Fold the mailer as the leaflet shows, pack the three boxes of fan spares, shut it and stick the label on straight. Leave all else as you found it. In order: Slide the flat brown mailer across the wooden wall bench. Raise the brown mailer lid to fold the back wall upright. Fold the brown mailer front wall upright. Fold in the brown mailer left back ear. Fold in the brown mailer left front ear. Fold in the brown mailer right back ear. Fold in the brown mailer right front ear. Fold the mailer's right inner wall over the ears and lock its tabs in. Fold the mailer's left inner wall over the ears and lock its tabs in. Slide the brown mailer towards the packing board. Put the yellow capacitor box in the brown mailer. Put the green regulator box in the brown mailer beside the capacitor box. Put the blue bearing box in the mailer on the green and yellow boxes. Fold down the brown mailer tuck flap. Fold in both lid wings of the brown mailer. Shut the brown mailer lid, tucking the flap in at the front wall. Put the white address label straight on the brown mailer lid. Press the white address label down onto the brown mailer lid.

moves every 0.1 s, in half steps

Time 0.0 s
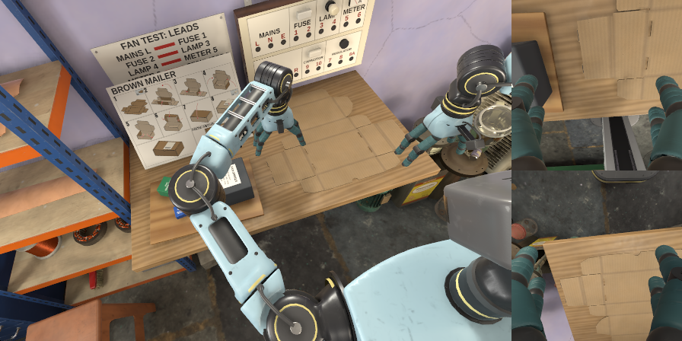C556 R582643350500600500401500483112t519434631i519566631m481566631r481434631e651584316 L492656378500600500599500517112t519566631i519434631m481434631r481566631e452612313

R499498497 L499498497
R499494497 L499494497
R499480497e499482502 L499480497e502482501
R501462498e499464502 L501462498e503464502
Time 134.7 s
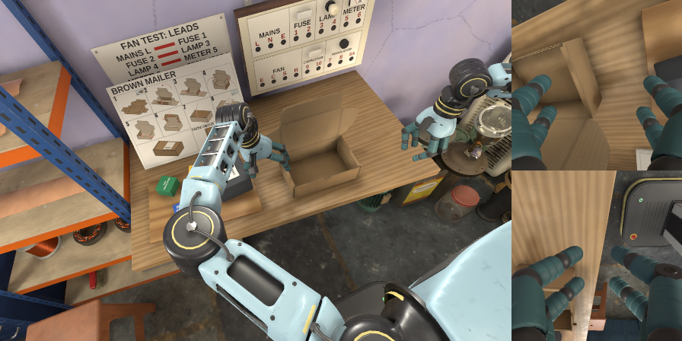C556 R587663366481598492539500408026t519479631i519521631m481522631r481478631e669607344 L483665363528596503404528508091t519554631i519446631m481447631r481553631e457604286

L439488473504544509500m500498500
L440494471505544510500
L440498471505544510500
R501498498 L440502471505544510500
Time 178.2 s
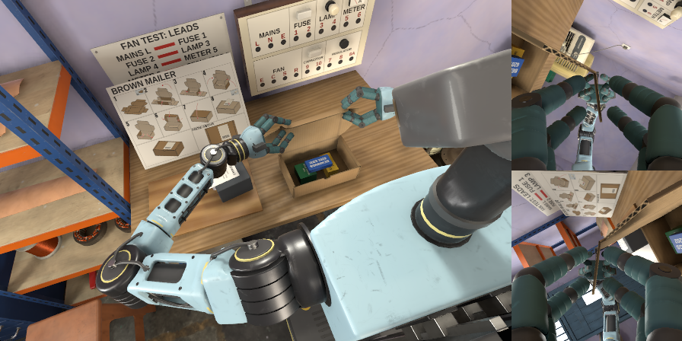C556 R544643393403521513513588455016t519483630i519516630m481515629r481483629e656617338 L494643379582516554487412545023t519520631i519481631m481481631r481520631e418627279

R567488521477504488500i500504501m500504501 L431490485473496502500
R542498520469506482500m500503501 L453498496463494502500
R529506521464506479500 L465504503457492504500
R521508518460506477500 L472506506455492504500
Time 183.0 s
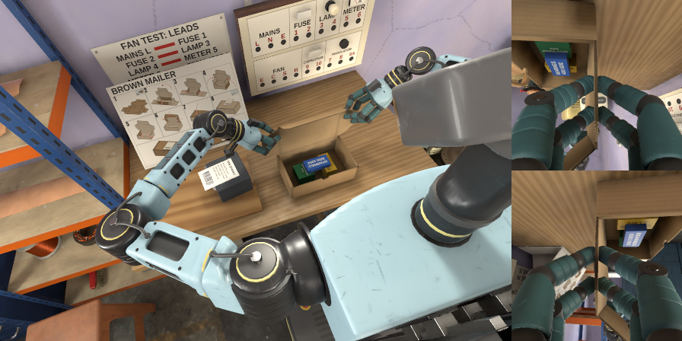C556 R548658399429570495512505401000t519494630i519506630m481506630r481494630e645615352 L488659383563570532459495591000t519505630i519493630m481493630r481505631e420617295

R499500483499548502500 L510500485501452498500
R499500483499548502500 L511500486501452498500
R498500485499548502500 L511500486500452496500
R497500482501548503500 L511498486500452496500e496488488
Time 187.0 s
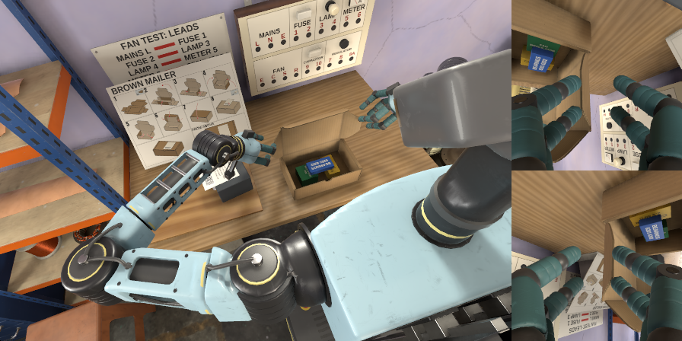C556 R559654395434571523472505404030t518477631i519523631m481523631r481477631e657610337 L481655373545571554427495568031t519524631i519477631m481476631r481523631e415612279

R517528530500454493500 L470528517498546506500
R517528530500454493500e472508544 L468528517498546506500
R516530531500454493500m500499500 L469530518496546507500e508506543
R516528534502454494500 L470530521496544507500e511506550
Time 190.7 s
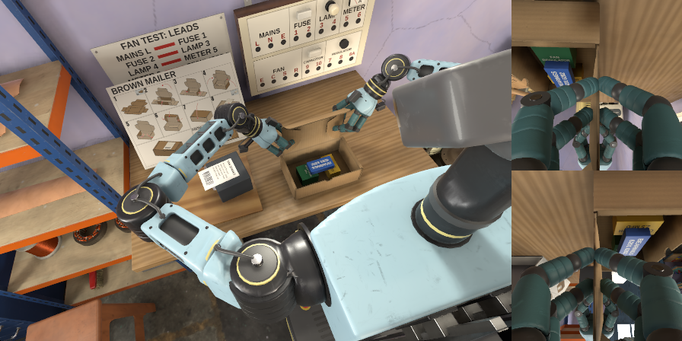C556 R539665395438577483527500404000t518492627i519505626m481509628r481492628e635616360 L498665384561577518473500596000t519508628i519495626m481490629r481508628e426618308

Rt500510495i500485491m500482490r500518490 Lt500496498i500507497m500511495r500490495
R499498497t500503498i500495497m500494497r500506497 L502498497t500499500i500502499m500503499r500497499
R501498498t500499500i500501500m500501500r500499500 Lt500501500i500499500m500499500r500501500
Rt500498500i500502500m500502500r500498500 L499498497t500503500i500496500m500497500r500503500
R503500499t500499500i500501500m500501500r500499500 Lt500501500i500499500m500500499r500500499
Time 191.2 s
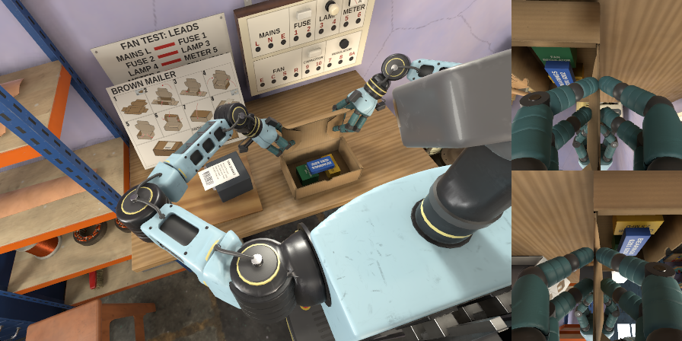C556 R539665396438577483527500404002t519489628i519507627m481512628r481489628e635616360 L498665384561577518473500596000t519510628i519493627m481487630r481511629e426618308

Rt500498500i500502500m500502500r500498500 L498500499t500502500i500498500m500499500r500501500
R504498500t500494501i500507501m500505500r500494500 L497500498t500506501i500493501m500495500r500506500
R507498500t500490502i500511502m500509501r500490501 L493498496t500512502i500489503m500490501r500511501
R516498501t500490502i500512503m500511502r500489502 L485498493i500488503m500489501r500512501
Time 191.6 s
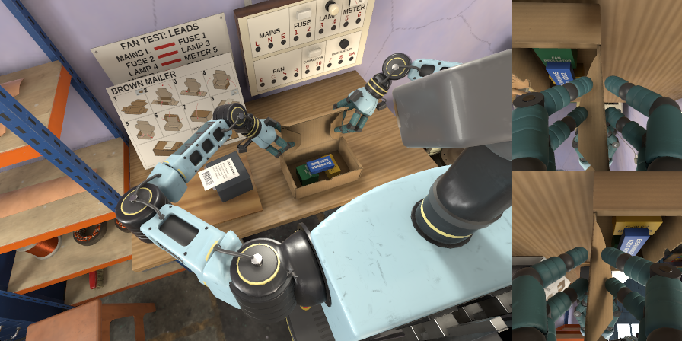C556 R540665396438577483527500404016t519482629i519514628m481518629r481482629e635616360 L497665384562577518473500596015t519518630i519486628m481481630r481518629e426618307

R537500502t500493502i500510503m500511502r500492502 L466498483i500490503m500490501r500508502
R561500508m500509502r500496501 L442500475i500493502m500492501r500504501
R592500516m500506502r500499501 L412500467r500501501
R605498522i500502501m500499501 L397500465t500501501i500497501m500501501
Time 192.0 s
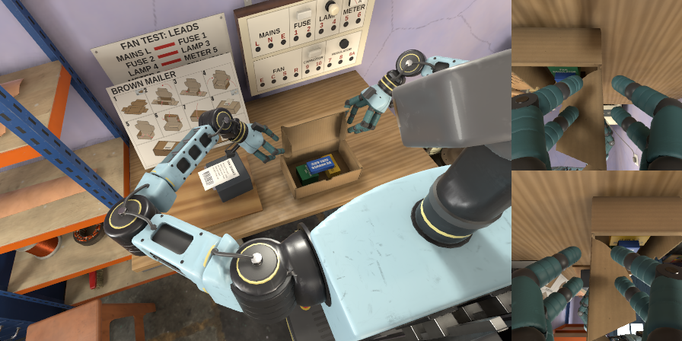C556 R551665398438577483527501404028t519477631i519522630m481528631r481477631e640615356 L486665380561577518473499596027t519522630i519478631m481472631r481524631e422617301

R581498518m500496500 L420500473m500504500
Lm500505500
R513500501i500501500 L489500495
hold
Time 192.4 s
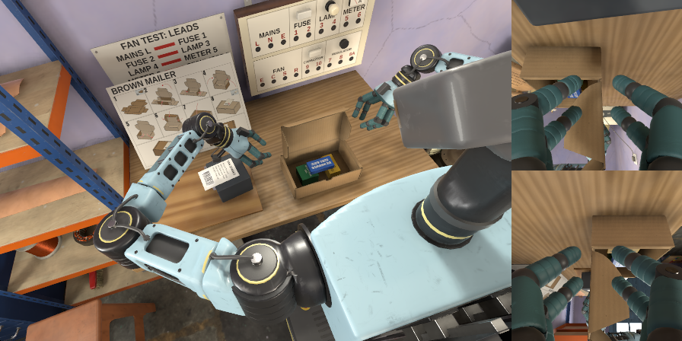C556 R559665400438577483527500404029t519477631i519523631m481524631r481477631e644615352 L478665378562577518473499596029t519523631i519477631m481476631r481523631e420617295

Rm500499500
R501498498500500500500
hold
R514498504502498501500t500504500i500495500m500495500r500505500 L501484479
R540500516505494503500 L506456447
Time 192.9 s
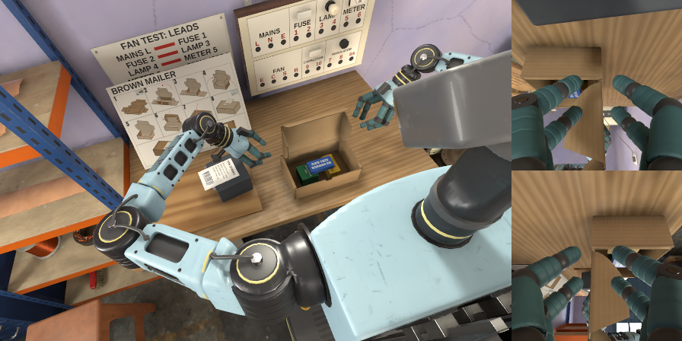C556 R560665400438577483527500404029t519478631i519523631m481523631r481478631e644615352 L478665377562577518473500596029t519523631i519477631m481477631r481523631e419617295

R547498523512488508500m500495500r500505500 L510430428498500499500t500509500i500491500m500491500r500509500
R530498527519480512500t500504500i500495500m500495500r500505500 L517416433498500496500e485464457
R507498526524472515500t500504500i500496500m500495500r500505500 L526412471494502494500
R493500529527468517500i500496500m500495500r500505500 L535412520489502491500
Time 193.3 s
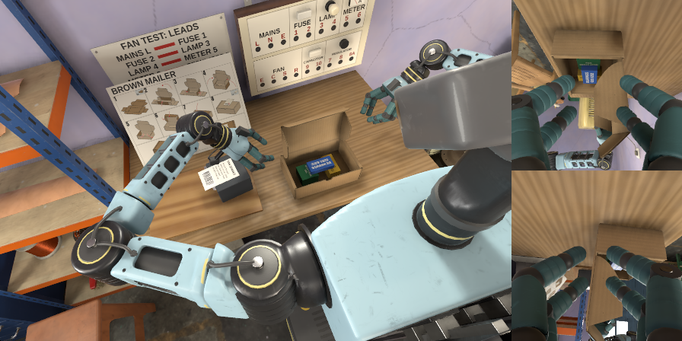C556 R565665405435574483537511408017t519483631i519517631m481517631r481484631e645615352 L481652367562576518472501596045t519531631i519470631m481469631r481531631e416611287

R490500531529468518500t500504500i500495500m500495500r500505500 L541412559487500487500i500498500
R488500530529468518500t500504500m500495500r500505500 L546412580485500486500
R490500527530468517500i500496500m500495500r500505500 L552414583485500486500
R489498524530468517500t500504500i500495500m500495500r500505500 L559420578487500487500
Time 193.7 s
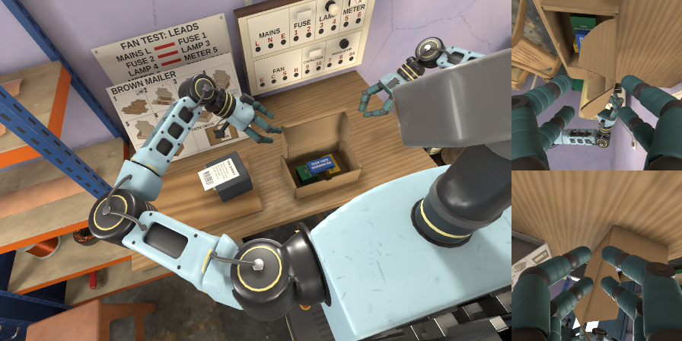C556 R563665411431570482552531421008t519487631i519512631m481511631r481489631e641618355 L488637379568573510473511596047t519532631i519468631m481468631r481532631e422608303

R488500523529468518500t500504500m500495500r500505500 L572436570490498489500
R485502519529468518500i500495500m500495500r500505500 L587458560
R482508517529470518500t500504500i500495500m500495500r500504500 L605478551498498496500
R481508511529468518500t500504501 L617494544
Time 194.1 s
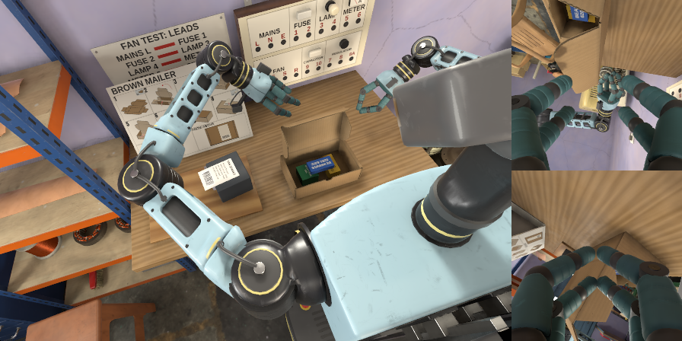C556 R561665415427565479562549439000t518492631i519507631m481507632r481493632e636621358 L502628390571570506474518595047t519532631i519468631m481468631r481532631e433605318

R477514507529468518500t500504500i500497500m500497499 L624502539
R475516503529468518500t500503499i500494498m500492497r500508497e468514517 L627506536
R471520498527468517500t500507497i500488495m500487494r500513494 L603506528
R468522494527468517500t500503498i500493497m500492497r500508497 L562504514
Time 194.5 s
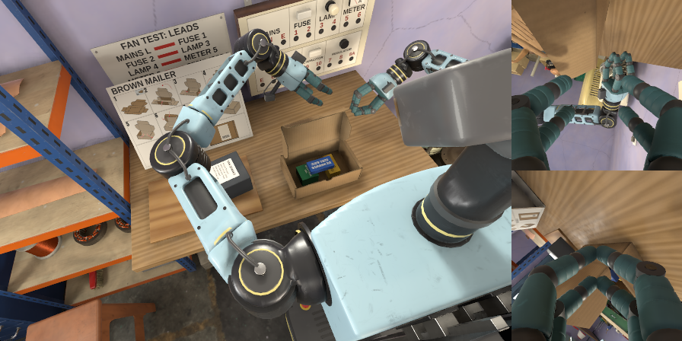C556 R557668416425561475565565461000t518494631i519506631m481506632r481494632e631623361 L523629397571570506474519595047t519532631i519468631m481468631r481532631e446604329

R468524491527468517500m500493497 L526502505
R466524490527468517500r500507497 L504500498
R465524487527468517500m500494497r500506497
R465524487527466517500t500503499
